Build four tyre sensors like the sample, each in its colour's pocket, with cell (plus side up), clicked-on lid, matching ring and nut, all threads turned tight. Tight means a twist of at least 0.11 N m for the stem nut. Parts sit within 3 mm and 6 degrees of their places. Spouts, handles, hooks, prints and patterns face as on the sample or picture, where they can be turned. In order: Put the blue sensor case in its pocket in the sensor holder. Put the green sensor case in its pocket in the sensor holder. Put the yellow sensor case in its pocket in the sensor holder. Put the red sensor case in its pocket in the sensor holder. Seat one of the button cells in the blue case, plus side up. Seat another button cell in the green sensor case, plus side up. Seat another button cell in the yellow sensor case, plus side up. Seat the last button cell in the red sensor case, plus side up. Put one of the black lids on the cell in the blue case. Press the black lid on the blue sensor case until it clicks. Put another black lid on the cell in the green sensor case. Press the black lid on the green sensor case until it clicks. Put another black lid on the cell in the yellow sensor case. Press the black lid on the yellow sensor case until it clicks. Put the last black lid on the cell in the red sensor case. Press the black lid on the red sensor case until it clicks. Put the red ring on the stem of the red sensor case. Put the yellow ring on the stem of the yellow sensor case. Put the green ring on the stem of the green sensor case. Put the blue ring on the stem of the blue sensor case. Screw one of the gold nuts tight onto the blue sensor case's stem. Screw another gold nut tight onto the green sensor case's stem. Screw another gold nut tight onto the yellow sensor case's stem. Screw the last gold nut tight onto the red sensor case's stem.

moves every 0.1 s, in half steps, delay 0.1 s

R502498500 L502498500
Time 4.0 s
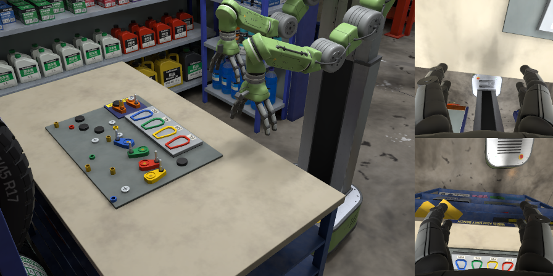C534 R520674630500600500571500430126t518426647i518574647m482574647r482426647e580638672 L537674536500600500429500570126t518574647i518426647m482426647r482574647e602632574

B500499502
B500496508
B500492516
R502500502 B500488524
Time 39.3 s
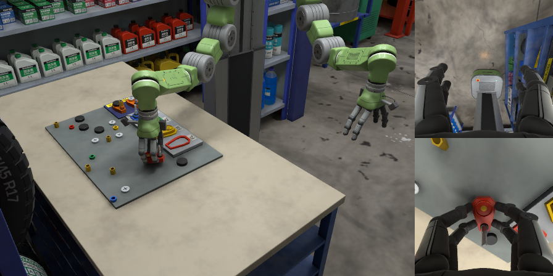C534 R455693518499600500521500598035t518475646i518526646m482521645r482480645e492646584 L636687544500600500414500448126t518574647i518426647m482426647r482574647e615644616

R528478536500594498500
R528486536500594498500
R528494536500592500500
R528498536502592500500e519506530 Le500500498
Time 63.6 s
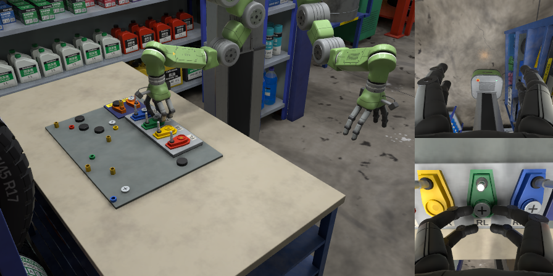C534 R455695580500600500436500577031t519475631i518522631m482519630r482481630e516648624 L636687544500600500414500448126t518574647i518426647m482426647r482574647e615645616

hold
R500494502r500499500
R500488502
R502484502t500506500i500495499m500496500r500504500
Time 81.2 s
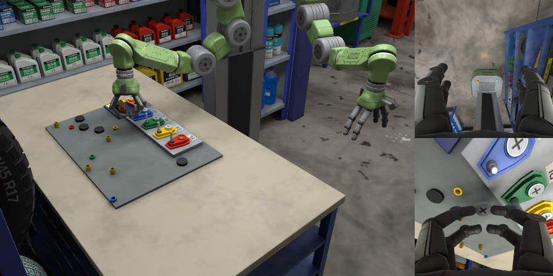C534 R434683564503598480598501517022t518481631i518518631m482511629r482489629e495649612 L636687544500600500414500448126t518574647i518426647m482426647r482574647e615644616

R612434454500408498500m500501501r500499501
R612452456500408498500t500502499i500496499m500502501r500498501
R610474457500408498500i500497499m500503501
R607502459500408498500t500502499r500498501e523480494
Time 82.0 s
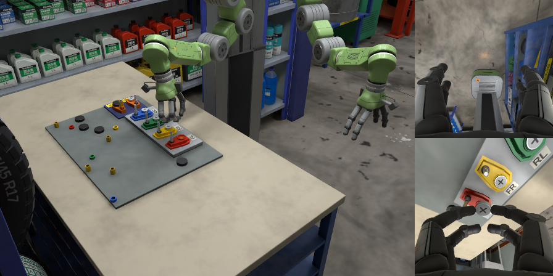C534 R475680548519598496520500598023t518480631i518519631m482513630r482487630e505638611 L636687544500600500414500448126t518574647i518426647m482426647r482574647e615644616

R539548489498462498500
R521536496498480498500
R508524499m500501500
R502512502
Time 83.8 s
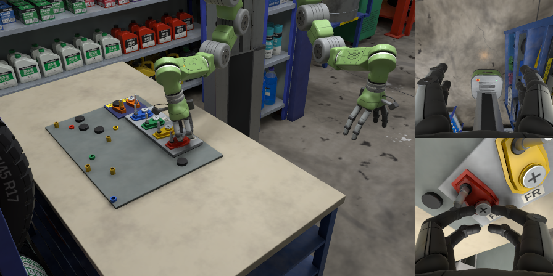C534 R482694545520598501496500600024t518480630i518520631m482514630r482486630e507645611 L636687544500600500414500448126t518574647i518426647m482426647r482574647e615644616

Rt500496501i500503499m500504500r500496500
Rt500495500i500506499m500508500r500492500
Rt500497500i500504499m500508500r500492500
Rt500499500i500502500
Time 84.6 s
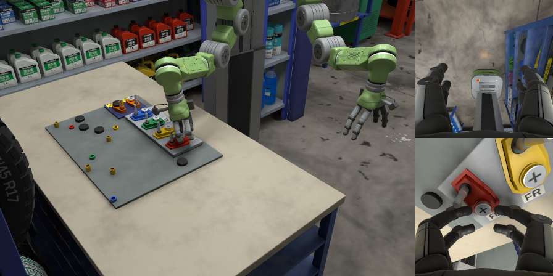C534 R482694545520598501496500600034t518475631i518525631m482525630r482476630e507645611 L636687544500600500414500448126t518574647i518426647m482426647r482574647e615644616

R502484500t500512500i500490500m500490500r500510500
R502488500t500511500i500488500m500488500r500512500
Rt500508500i500489500m500489500r500510500
Rt500499498i500495497m500495497r500505497
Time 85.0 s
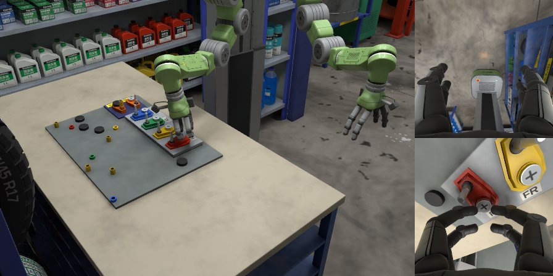C534 R482692545520598501496500600016t518485631i518517631m482517631r482483631e507644610 L636687544500600500414500448126t518574647i518426647m482426647r482574647e615644616

Rt500495500i500499500m500499500r500501500
R500500502t500500501i500499500m500499500r500501500
R500504502t500503501
R500506502t500505500
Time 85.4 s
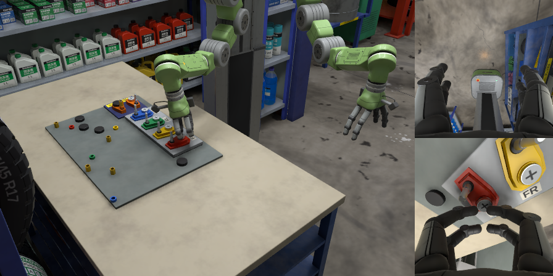C534 R482691545520598501496500600012t518484630i518512630m482512630r482488630e507644610 L636687544500600500414500448126t518574647i518426647m482426647r482574647e615644616

R500508502t500507495i500489494m500489494r500511494
R501512504t500510493i500483490m500483490r500517490
R501514504t500507496i500487493m500487493r500513493
R502514502t500503500i500495499m500493497r500507497
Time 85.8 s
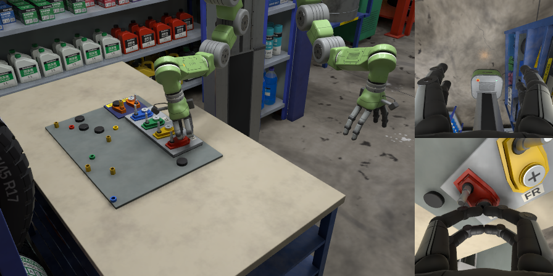C534 R482693545520598501496500600000t518492627i518504626m482506628r482494627e507645610 L636687544500600500414500448126t518574647i518426647m482426647r482574647e615644616

R500516502t500501501i500498500m500496498r500504498
R499518504t500500502i500500501m500498499r500502499
R499522504t500499503i500502502m500499500r500501500
Rt500498503i500503503m500501500r500499500
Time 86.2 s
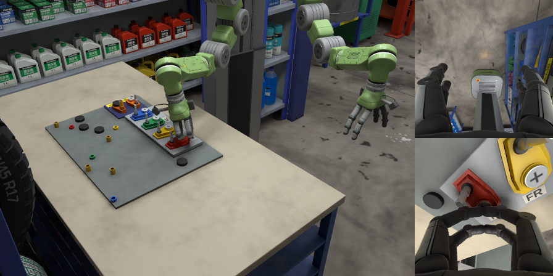C534 R482694545519598500496501600000t518493626i518505626m482506628r482494628e507646610 L636687545500600500414500448126t518574647i518426647m482426647r482574647e615644616

Rt500497504i500503504m500501501r500499501
Rm500501501r500499501
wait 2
R501516504
R499508504
R499494504
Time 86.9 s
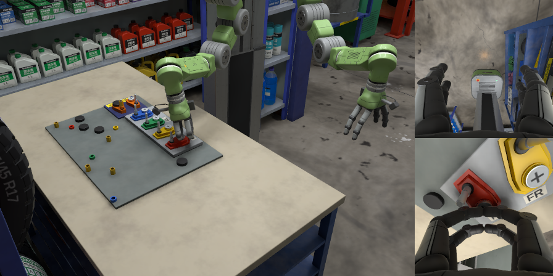C534 R482694544518598500496501600000t518493625i518505625m482508630r482492630e507646611 L636687545500600500414500448126t518574647i518426647m482426647r482574647e615644616

R499480506i500503504m500501500
R491462506t500493503i500508503m500506501r500494501
R478446510500498500500t500485503i500517502m500516501r500484501
R456442518500496502500t500480501i500522501m500522501r500478501
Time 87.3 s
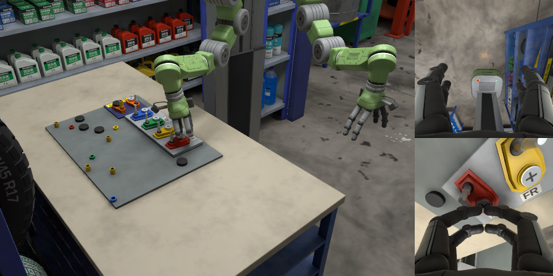C534 R481691545520598501496500600004t518489630i518509630m482509630r482491630e506643610 L635687544500600500414500448126t518574647i518426647m482426647r482574647e615644616

R434446526499494504500t500484500i500518500m500518500r500482500e480468488
R413452533499492506500r500489500e472478485
R396460536501492508500e466482484
R390478537500492510500m500502500e462484485
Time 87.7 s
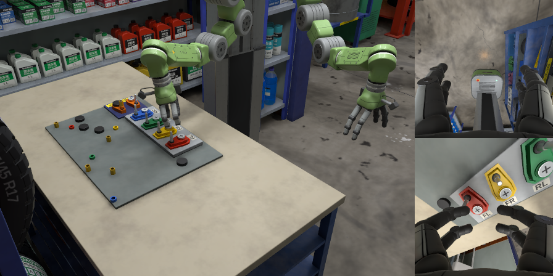C534 R468680549517598501492501600045t518469631i518530631m482530631r482470631e502636608 L636687544500600500414500448126t518574647i518426647m482426647r482574647e615644616

R389496539500490510500
R389514539498490510500
R389530540498490510500
R389544539498490510500
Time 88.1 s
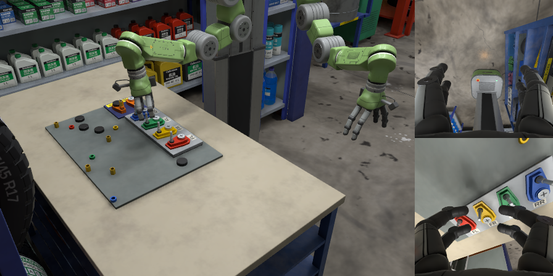C534 R445678557512599501485500599047t518468631i518532630m482531631r482469631e494634605 L636687544500600500414500448126t518574647i518426647m482426647r482574647e615644616

R389552539498490510500
R390554537498492512500
R391554537498492512500
R402548533498492512500
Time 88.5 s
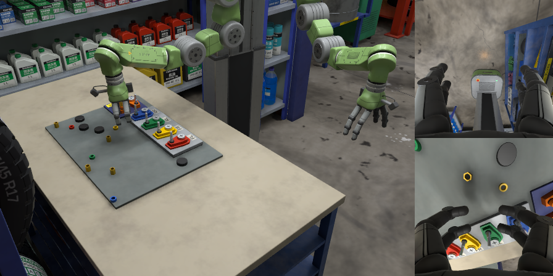C534 R422688564507600501479500598047t518468631i518532630m482532631r482469631e482639604 L636687544500600500414500448126t518574647i518426647m482426647r482574647e615644616

R420542528496492509500
R443528520497494508500
R465518512
R485508505
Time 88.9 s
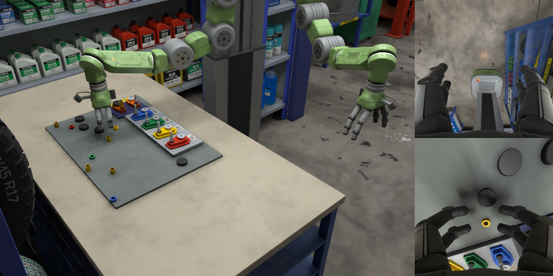C534 R404697570502600500474500596047t518468631i518532630m482532631r482469631e473641603 L635687544500600500414500448126t518574647i518426647m482426647r482574647e615644616

R495502503499500504500
hold
hold
hold
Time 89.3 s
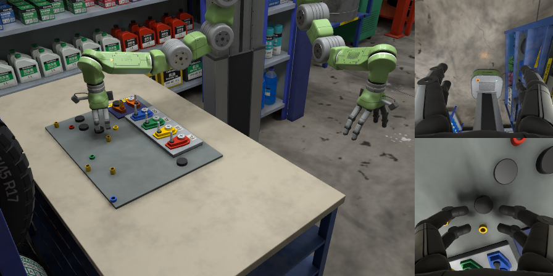C534 R402698571500600500474500596047t518468631i518532630m482532631r482469631e472641603 L636687544500600500414500448126t518574647i518426647m482426647r482574647e615644616

hold
R502504502
R502510502
R502516500
R500520500
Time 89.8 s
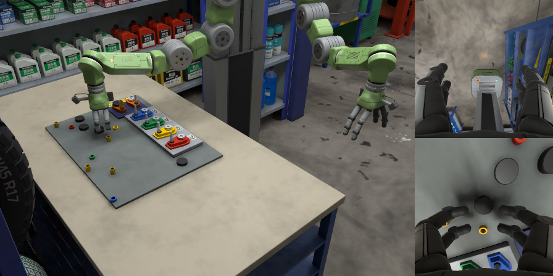C534 R402699571500600500473500596047t518468631i518532630m482532631r482469631e472642604 L636687544500600500414500448126t518574647i518426647m482426647r482574647e615644616

R502520502
R502516502t500502500i500497500m500497500r500503500
R502510502t500507500i500495500m500495500r500505500
R500504502t500509500m500495500r500505500
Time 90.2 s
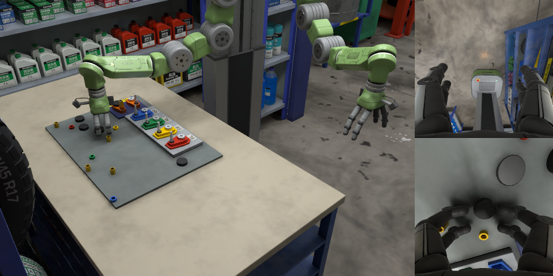C534 R402703570500600500473500596047t518469631i518531630m482531631r482469631e472643603 L636687544500600500414500448126t518574647i518426647m482426647r482574647e615644616

R499500504t500505500i500495500m500495500r500505500
Rt500503500i500495500m500495500r500505500
Rt500497500i500499500m500499500r500501500
Rt500499499i500498499m500498499r500502499
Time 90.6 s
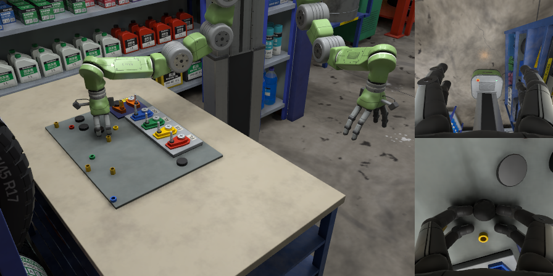C534 R402704570500600500473500596034t518476631i518526631m482525631r482475631e472644604 L636687544500600500414500448126t518574647i518426647m482426647r482574647e615644616

R502498502t500502498i500495498m500495498r500505498
R502492502t500506498i500491497m500491497r500509497
R504480503
R511462508t500506498i500491497m500494498r500506498
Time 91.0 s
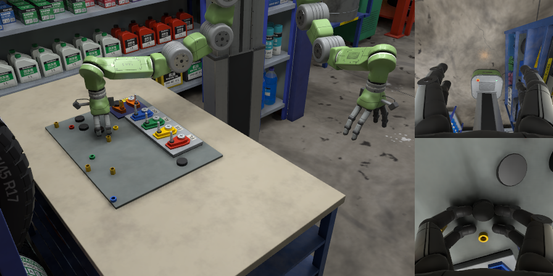C534 R402704570500600500473500596032t518476630i518524630m482520629r482480629e472644604 L636687544500600500414500448126t518574647i518426647m482426647r482574647e615644616

R522448514500498500500t500507498i500491497
R542432526t500506498i500492498m500499500r500501500
R562422538500496498500t500504499i500494499m500502502r500498502
R582426550500494498500t500503499i500495499m500504502r500496502
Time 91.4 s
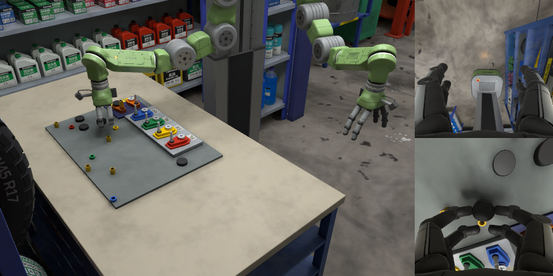C534 R407694573499600500473500596031t518477631i518524630m482515627r482485627e477642606 L635687544500600500414500448126t518574647i518426647m482426647r482574647e615644616

R597436559500494498500t500502499i500496499m500504502r500496502
R603456562500494498500m500504501r500496501
R601474559500494498500t500502499i500497499
R590494553503494496500
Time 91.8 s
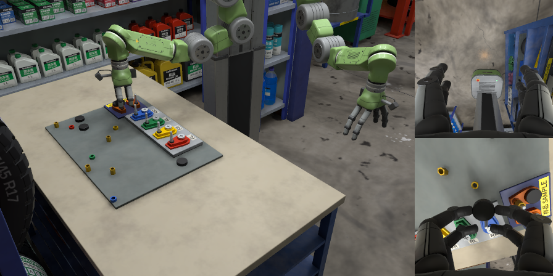C534 R425681584498600499469500595032t518476631i518524631m482519629r482482629e494639614 L636687544500600500414500448126t518574647i518426647m482426647r482574647e615644616

R575508546503494496500t500501499
R553526534m500501501r500499501
R532538522t500501500
R516544511i500498499
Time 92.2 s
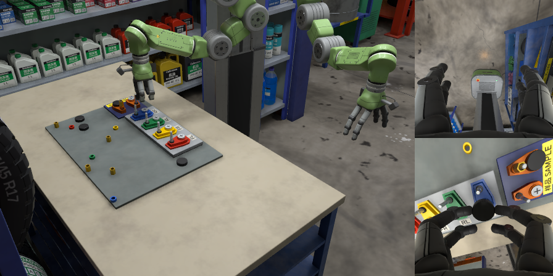C534 R441682592499600499465500594033t518476630i518524631m482520630r482480630e510640621 L636687544500600500414500448126t518574647i518426647m482426647r482574647e615644616

R505542505m500501500r500499500
R502530502
R500518502
R500508502t500502499
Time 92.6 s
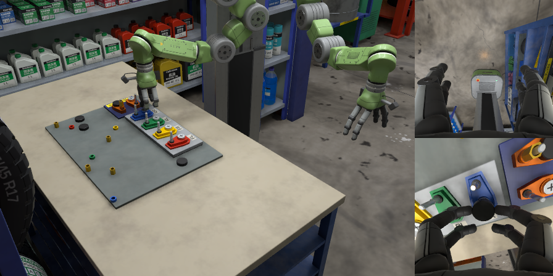C534 R443690594500600500465500594033t518475631i518524631m482521630r482479630e512644622 L636687544500600500414500448126t518574647i518426647m482426647r482574647e615644616

Rt500503499i500496499m500499500r500501500
Rm500498499r500502499
Rt500503499i500495499m500497499r500503499
Rm500498499r500502499
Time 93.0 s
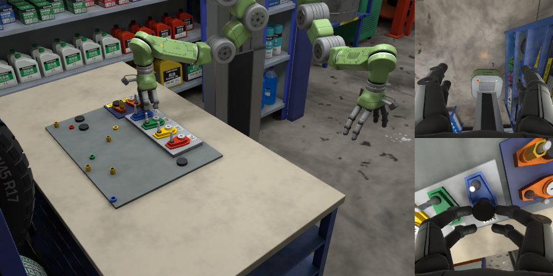C534 R443691594500600500465500594032t518476631i518524631m482520630r482480630e512644622 L636687544500600500414500448126t518574647i518426647m482426647r482574647e615644616

R500506502i500496499
R499514504t500502499m500501500r500499500
R499516504i500497499
R499516504m500502501r500498501
R500512502
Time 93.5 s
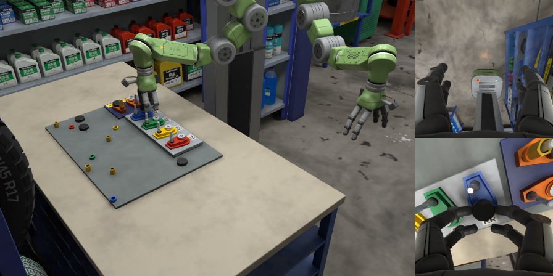C534 R443694594500600500465500594032t518476631i518524631m482520629r482481629e512646622 L636687544500600500414500448126t518574647i518426647m482426647r482574647e615644616

R500506502t500501499i500498499
Rt500501500i500499500m500499500r500501500
Rt500499500i500501500m500500499r500500499
Rt500499500i500501500m500501499r500499499
